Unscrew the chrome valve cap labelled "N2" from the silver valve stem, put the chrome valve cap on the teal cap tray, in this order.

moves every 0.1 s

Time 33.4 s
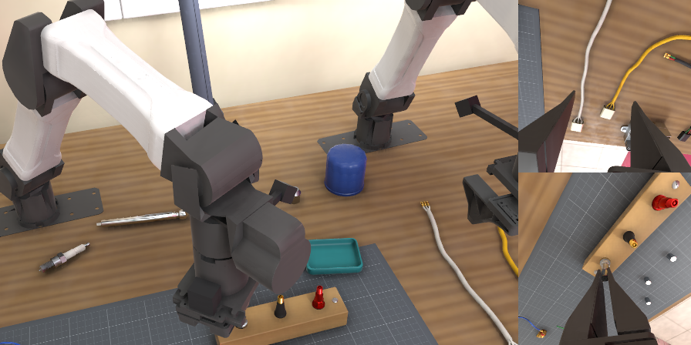C539 R494650368498600502594503466009 L579640397499600501594501534075

R500499500502437498500
R500499499502437499500
R499499498501437499500
R499499498501437498500
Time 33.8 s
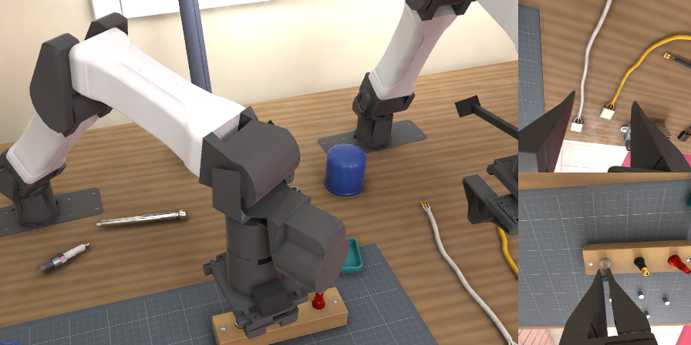C539 R493650368497600503587501549009 L579640397499600501594501534075

R500499497501438498500
R500497496500437498500
R501495496500437497500
R500495496500437497500
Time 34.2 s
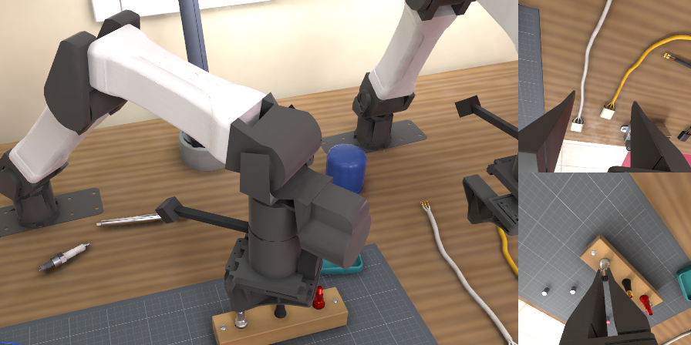C539 R493650367497600503521498598009 L579640397499600501594501534075

R500495496499438497500
R500495496499437497500
R501495496500437497500
R501495497500437497500
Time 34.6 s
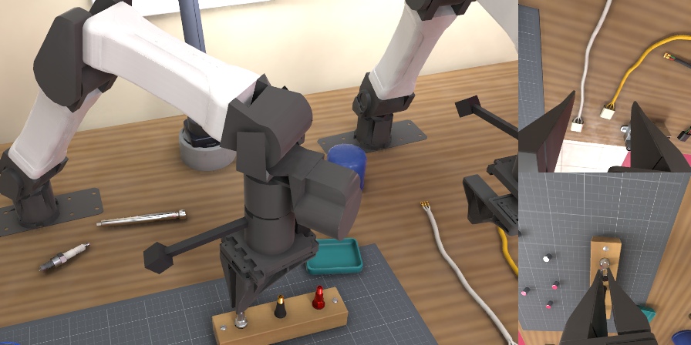C539 R492650366497600503440496580009 L579640397499600501594501534075

R501494497499437497500
R501494497499438497500
R501494497499443498500
R502494499499464498500
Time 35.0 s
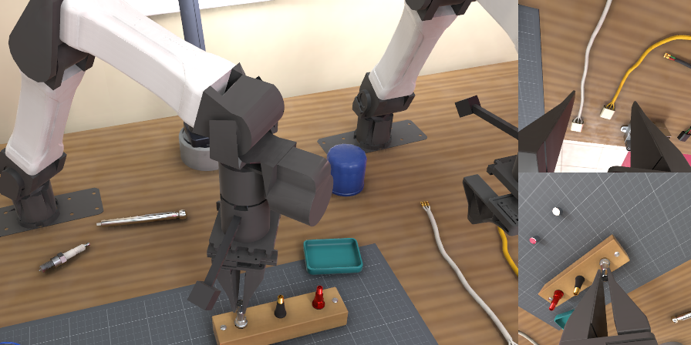C539 R492650365497600502401497514009 L579640397499600501594501534075

R501493500500485498500
hold
R500493499499499498500
R501493499499499498519
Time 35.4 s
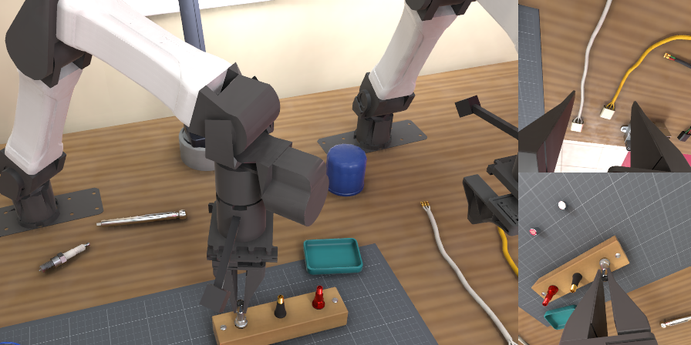C539 R492650366497600502400497508009 L579640397499600501594501534075

hold
hold
hold
R500493499499505498500
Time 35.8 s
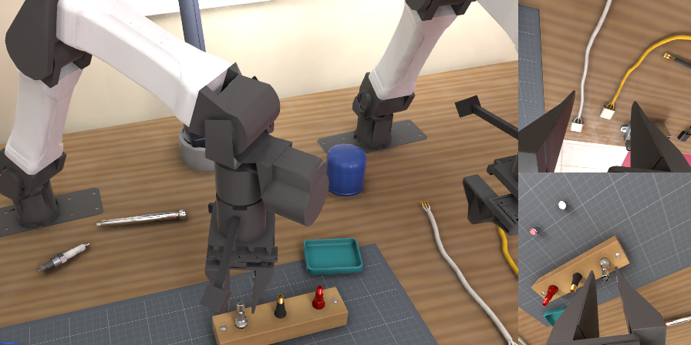C539 R493650366497600502400497508028 L579640397499600501594501534075

R500495500499527499500
R500496499498550500500
R501498499498562501500
R500503502499564502500
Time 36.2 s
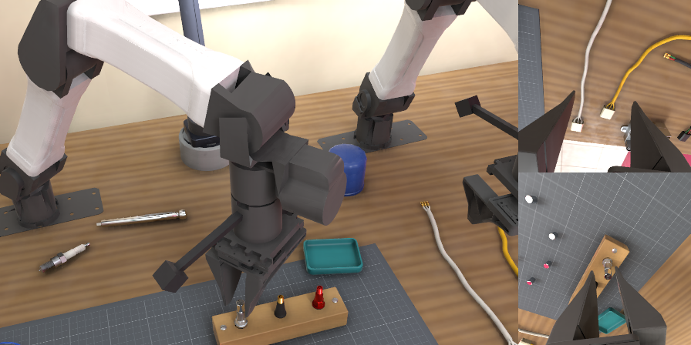C539 R492648365499600500426499567028 L579640397499600501594501534075

R500506504500565502500
R501506504500565502500
R500504502499566502500
R499502500499566502500
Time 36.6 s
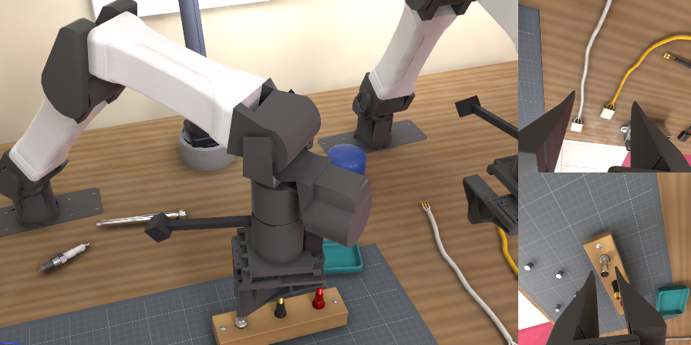C539 R493649367498600501505499600028 L579640397499600501594501534075

R499502501499566502500
R500503501499565502500
R501501501499564501500
R501499500499565500500
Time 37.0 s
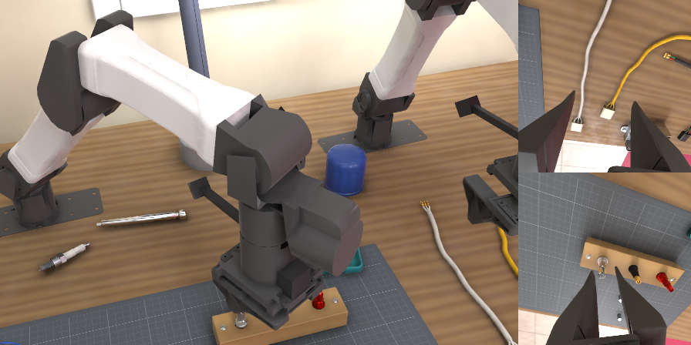C539 R494649368499600501580501560028 L579640397499600501594501534075

R500500500499565500500
R499498499499565500500
R501494497498566500500
R502492496497565499500
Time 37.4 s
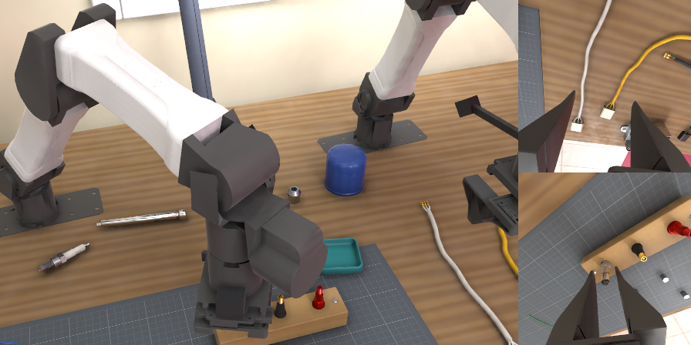C539 R494651368497600503597504476028 L579640397499600501594501534075

R502493496497565499500
R501495496497563499500
R500496496498554499500
R500496497498542499500
